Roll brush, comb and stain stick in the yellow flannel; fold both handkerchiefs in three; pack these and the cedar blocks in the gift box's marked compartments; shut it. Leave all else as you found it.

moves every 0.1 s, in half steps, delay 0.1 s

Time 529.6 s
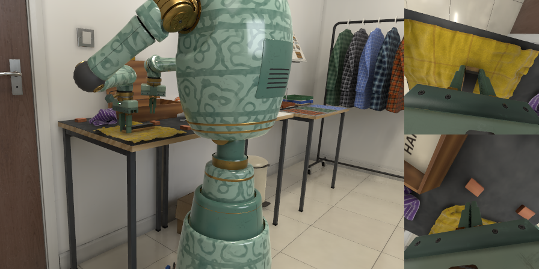C512 R442554616495600505599504514002e515490631 L423565564500600501426500567031e414508491

L500502500
L502506499
L502506499
L502506499
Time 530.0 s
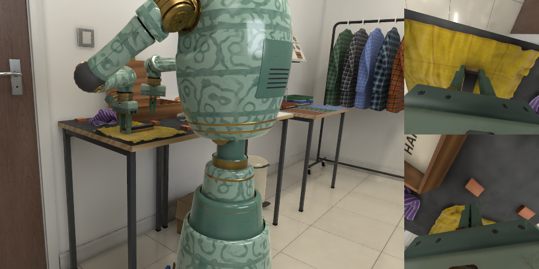C512 R442554616495600505599504514002e515490631 L423567564500600501426500567031e415508491

L500504500
L500504500
L502498499
hold
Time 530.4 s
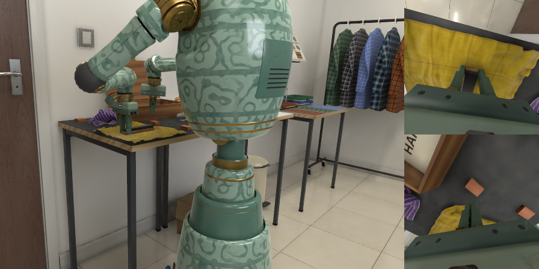C512 R443554616495600505599504514002e515490631 L423567564500600501426500567031e415509491

L500500500
hold
hold
hold
L500500500500500500513
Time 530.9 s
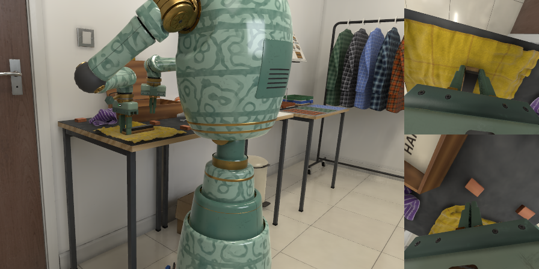C512 R443554616495600505599504514002e515490631 L423567564500600501426500567031e415509491

hold
hold
hold
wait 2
R498500497 L499484498
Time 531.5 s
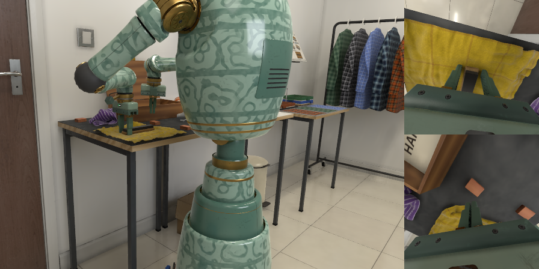C512 R443554616495600505599504514002e515490631 L423567564500600501426500567044e415509491

R497502495 L498468497498500501500
R493502493 L492452498
R492504491 L484446501498502501500
R491504489 L479462504498514501500
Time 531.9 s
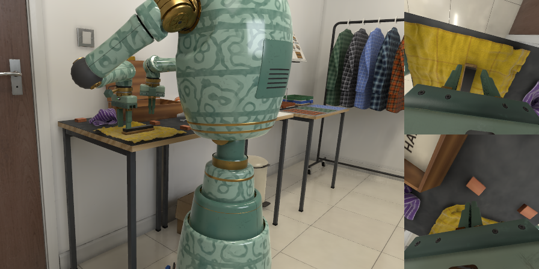C512 R441554615495600505599504514002e514490630 L422559563500600500426500567044e412506491

R491504489 L480484506501524502500
R496502493 L488494503501518502500
hold
L502500499500502500500
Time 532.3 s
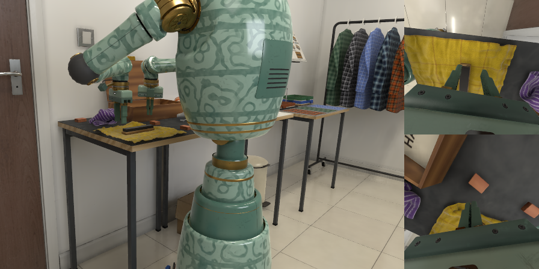C512 R440555613495600505599504514002e512491628 L418556564499600500435499576044e410503492

hold
hold
R497502495 L484498505500514500462
R492504491 L469498510501528502500
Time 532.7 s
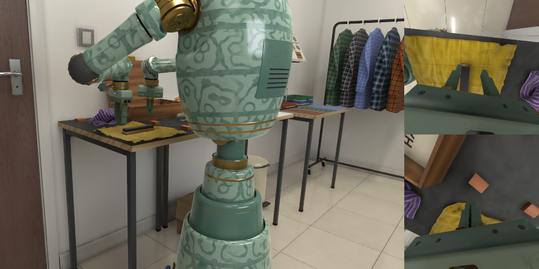C512 R440555613495600505599504514002e512491628 L418556564499600500436499577044e410503492

R490506488 L463496512502534503500
R491506489 L463496512502534503500
R491506489 L463498512500534504500
R491506489 L463498512500532504500
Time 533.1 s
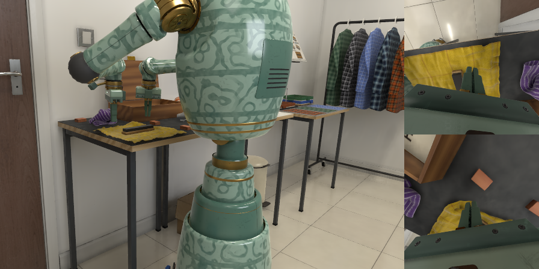C512 R438557610496600505599504514002e510492626 L409555567497600501458498591002e410502493

R492506491 L464496511502532503500
R494506490 L464496511502534503500
R494506490 L464498511502534503500
R492508491 L467500511501534502500
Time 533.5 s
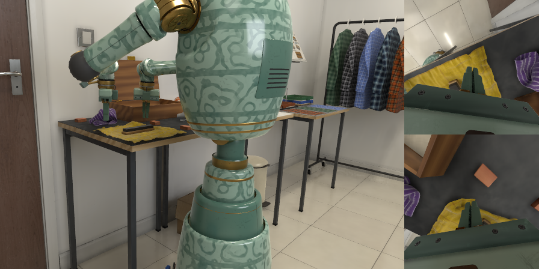C512 R436559608496600505599504514002e508493624 L401555569495600503483496598002e410501495

R493510493 L469504510499534503500
R497512495 L471510511500532504500
R501512497 L479518511502528503500
R502510499 L485526510501524502500
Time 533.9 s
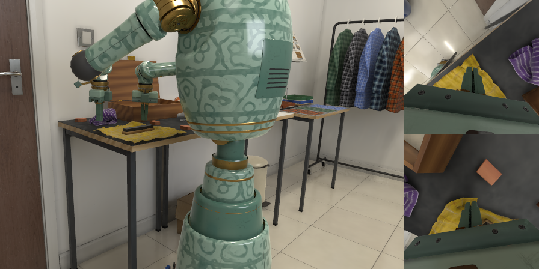C512 R434561607496600505599504514002e506494622 L394557572495600504508496600002e410500498

R500508500 L490524506498518501500
R500504500 L496516505498514501500
L499506503
L500502500
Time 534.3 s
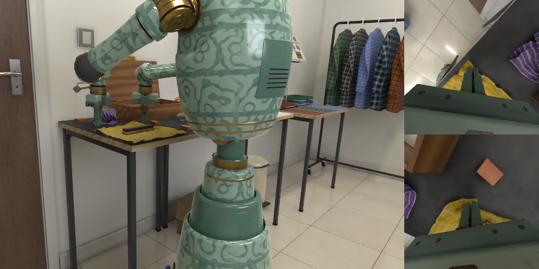C512 R434563607496600505599504514002e506495621 L392562573495600504521497598002e412502501

hold
R500500500
R500502500
R503508501 L501508497
R503516501 L501518497
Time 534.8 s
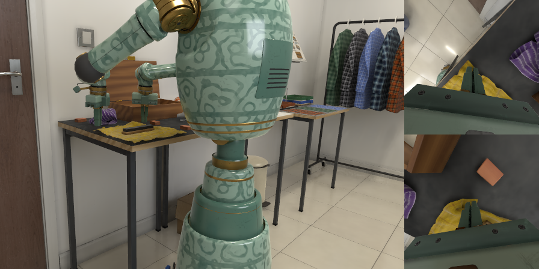C512 R434563607496600505599504514002e506495621 L392562573495600504520497598002e412502501

R502522503 L502522499
R502520503 L502520499
R503512501 L502512499
hold
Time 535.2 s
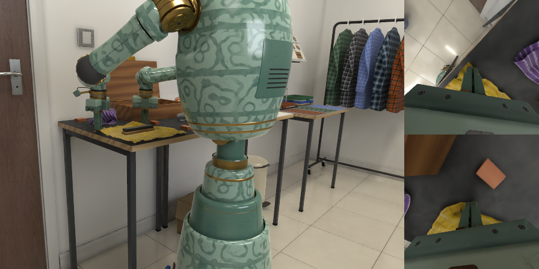C512 R435567608496600505599504514002e507497620 L392566573495600504520497598002e413503501

hold
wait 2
R500500500 L500500500
R500502500 L500502500
hold
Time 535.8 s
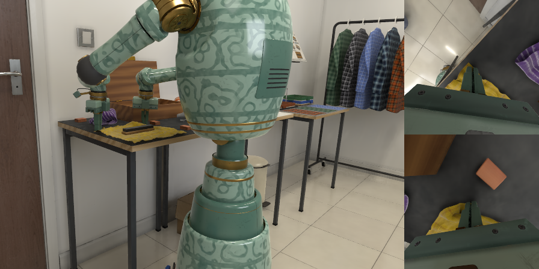C512 R435568608495600505599504514002e507497620 L392567573495600504520497598002e413504501

R501502502500496500500 L502502499
R502504506500488500500
R503502512502482499500 L500502500
R505502518502476499500 L500504500
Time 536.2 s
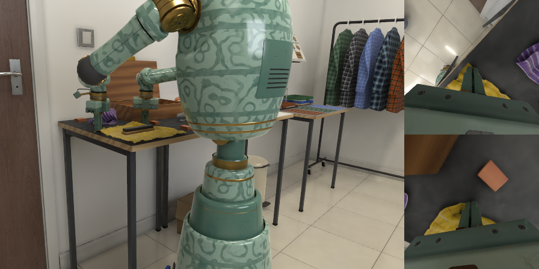C512 R435568608495600505598504520002e507497620 L392567573495600504520497598002e413504501

R502502522502472499500
R500502523502470499500
R499502524502468499500 L499502498
R496502524502468499500
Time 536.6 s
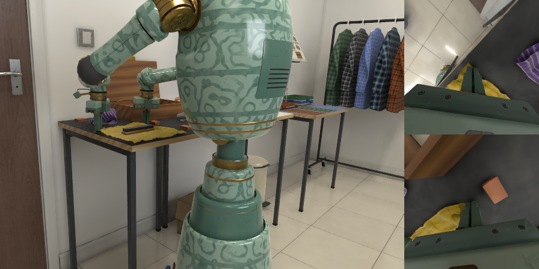C512 R435568613495600505591502541002e508497621 L392567573495600504520497598002e413504501

R495500522503468498500 L500502500
R494500520504468500500
R493502519503468501500
R492500517503470501500 L498502501501500502500
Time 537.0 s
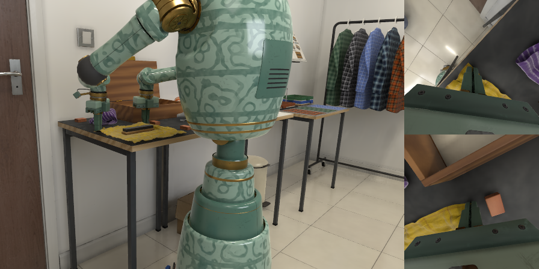C512 R434568617495600505579501562002e507496621 L392567573495600504520497598002e413504501

R489500516504470502500 L495502503
R488500515506472501500 L494502506501500502500
R487500513506474501500 L491502508504500502500
R485500514506476501500 L486502511504500502500
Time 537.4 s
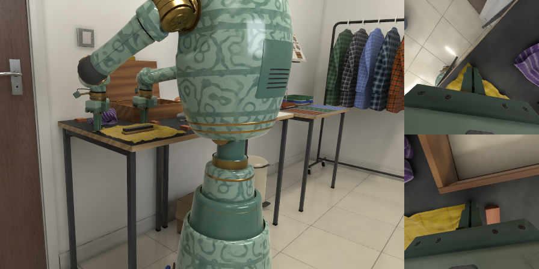C512 R432568621493600507563499578002e506495620 L391567574494600505521496598002e413504502

R485500514504480502500 L484502512502500503500
R485500514505484504500 L485502514502500503500
R485500514505486504500 L487500513504500502500
R486500511504488502500 L486500511504500502500
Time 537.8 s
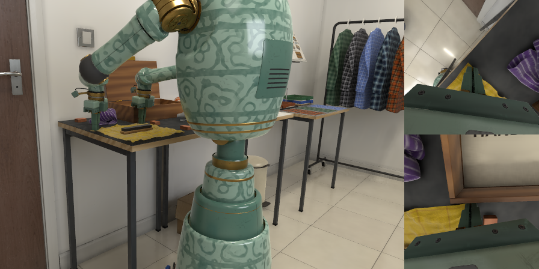C512 R428568624490599509551497586002e504495618 L388567577492599507521495598002e414503504

R489498509504492502500 L488500510502500503500
R493500507504496502500 L491500508502500503500
R496500505503498501500 L494500506
hold
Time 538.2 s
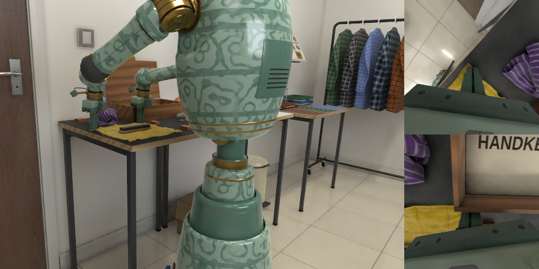C512 R426568626489599511546496589002e502494617 L386567579490599508521494598002e414502506

hold
R500500500
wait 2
R502482499500500500540 L502490499500500500540
R505462497500500500540 L501476497500500500540
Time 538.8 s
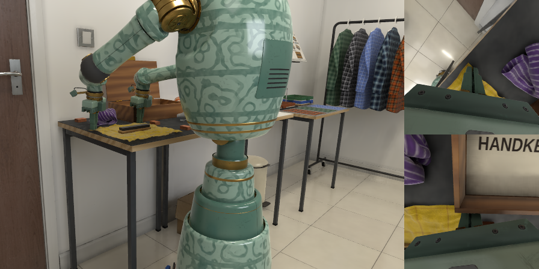C512 R426568626489599511546495589002e502494617 L385567579490599509521494598003e414502507

R508442495500500500540 L502458496500500500540
R513430494500500500522 L505450492500500500517
R523438495497506499500 L502456485500496500500
R534456498497516499500 L501468476499492498500
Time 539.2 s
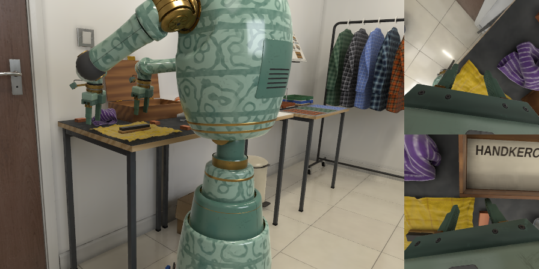C512 R428555625488599511546495589060e505490623 L386558578490599509520493598060e412500504

R542474499496524500500 L501478471501486497500
R547486499496528500500 L501486471501480497500
R551492499494530499500 L500492469500480496500
R555494501494530499500 L501494464500480496500
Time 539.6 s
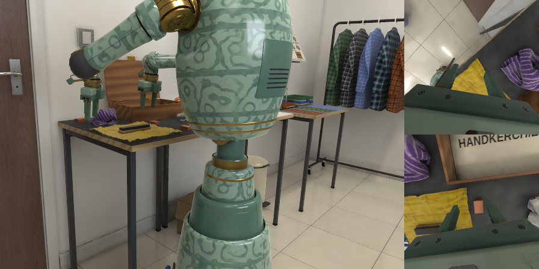C512 R437549625490599511562498579060e513488631 L386554572490599508508493599060e409499498

R555494501493530500500 L499496461500480496500
R555494501493532500500 L501496460500480496500
R555494501494532499500 L502494461499480498500
R555494501494530499500 L502494461499480498500
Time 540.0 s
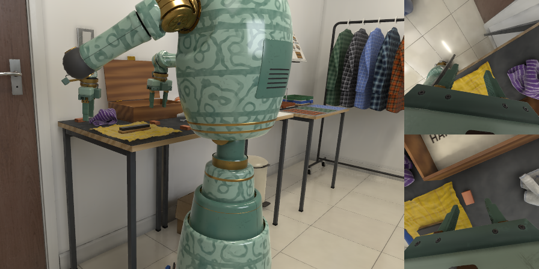C512 R449548625491599508579502562060e523488637 L386553563492599507493493599060e408499490

R555494501496530500500 L499494461500480496500
R554494499496530500500 L499494461500480496500
R547494499494526499500 L500494467500482496500
R539496502494522499500 L501496471501484497500
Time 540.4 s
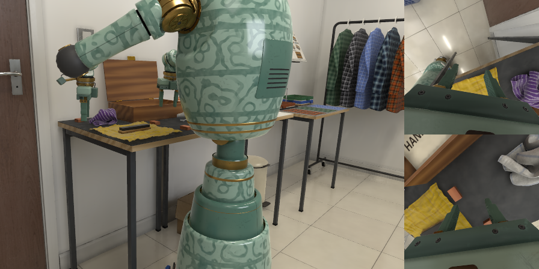C512 R461547625492599507590504542060e533487642 L386552555493600505477493597060e406497482

R529496501497516499500 L501498478499488498500
R521496499500512500500 L499498484499492498500
R512498500500506500500
hold
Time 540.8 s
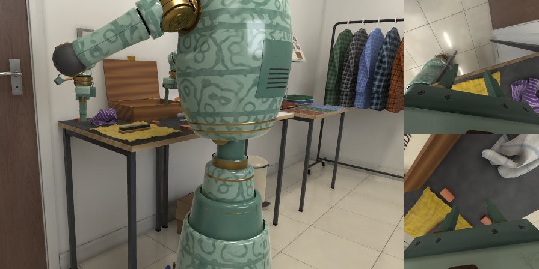C512 R466546626493600506595505532060e539485644 L386551550494600505469494595060e406496478

hold
hold
R500494500 L502494499
R500484500e500478500 L502484499e499480498
R500470500e501462497 L500470500e502462499
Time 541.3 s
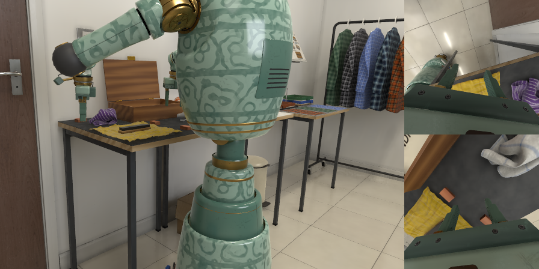C512 R466546626493600506595505532060e540485644 L386551550495600505469494595060e406496477

R502458499e501454494 L499456498e503452501
R503450498e501452494 L502448499e502448499
R500450500e501454494 L502452499e502450499
R500458500e501458494 L500458500e504456500
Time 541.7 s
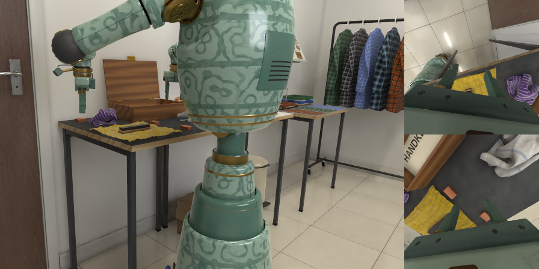C512 R467537626493600506595505532060e540475643 L386542550495600505469494595060e406486477

R502462499e501460494 L500462500e504458500
R502462499e501460494 L502462499e504458500
R500462500e501460494 L502460499e504458500
R500462500e501462494 L502462499e504460500
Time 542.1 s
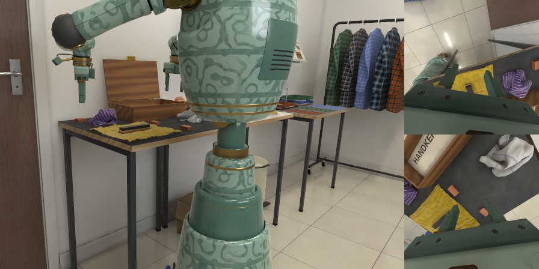C512 R467528626493600506595505532060e540466642 L386533550495600505469494595060e407476478

R502464499e501462494 L500464500e506462501
R500462500e501460494 L500462500e506460501
R500460500e501460494 L500460500e503456501
R502462499e501462494 L502464499e503458501
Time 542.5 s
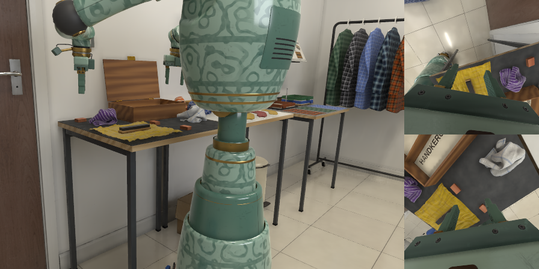C512 R466519626493600506595505532060e540457641 L386524550495600505469494595060e408467478

R502472499e500468493 L502474499e506464501
Re498482494 L500488500e506480501
hold
hold
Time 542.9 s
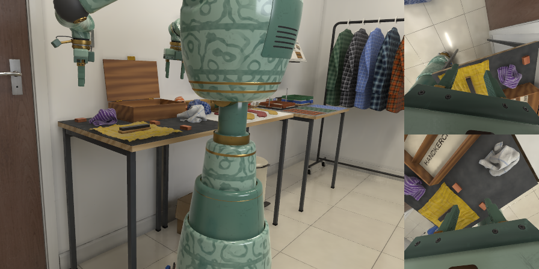C512 R467514626493600506595505532060e541450639 L386519550495600505469494595060e409460478

hold
R500496500 L502496499
hold
R511502498500506500500 L505502492500498500500
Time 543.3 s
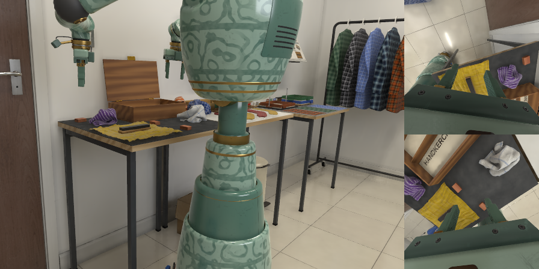C512 R466514626493600506595505532060e541451639 L386519550495600505469494595060e409460478

R524508497499512498500 L509506485500494500500
R540514496497520499500 L518512472499490498500
R555518494497528499500 L523518462499488498500
R563522491496530498500 L527522457499486498500
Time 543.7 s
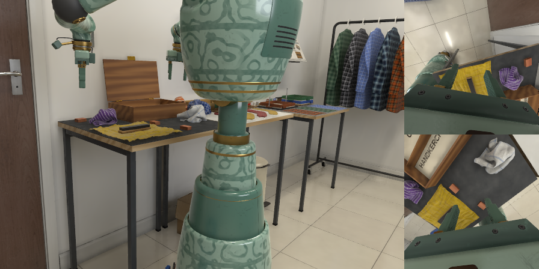C512 R471516626494600506597505523060e545451640 L388521547495600504465494594060e409460475

R564524493496530498500 L527522457499486498500
R564524493496532498500 L524522456499486498500
R564522493496532498500 L526522455499486498500
R564522493496530498500 L527520457499486498500
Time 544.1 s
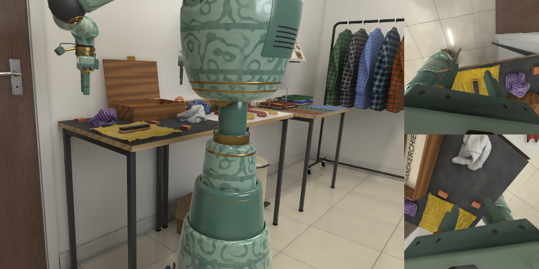C512 R485521624496600504600504499060e556452641 L394526538495600503455495589060e410461466

R564524493497530499500 L527520457501486497500
R563524491496532498500 L526522458500486496500
R562522494496532498500 L526522458498486497500
R560522493498530497500 L526522458499486498500
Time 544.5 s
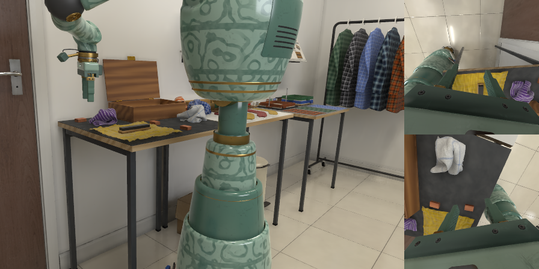C512 R499526623498600502597503475060e568452641 L399531528497600502446496584060e412461457

R558522492496530498500 L527522457499486498500
R557522493497530499500 L527522457499486498500
R557524493499528498500 L526522458499486498500
R565528487499524498500 L526522458499486498500
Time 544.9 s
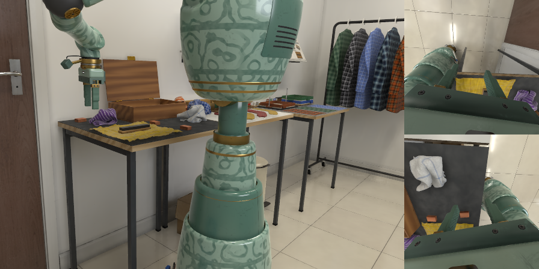C512 R512532621499600501588501453060e579452639 L405536519498600501437498577060e415460449

R576534485497522499500 L527522457498486497500
R573534485498518501500 L525520461499488498500
R564532486500514500500 L521516466499490498500
R549524488500512500500 L515512474499492498500
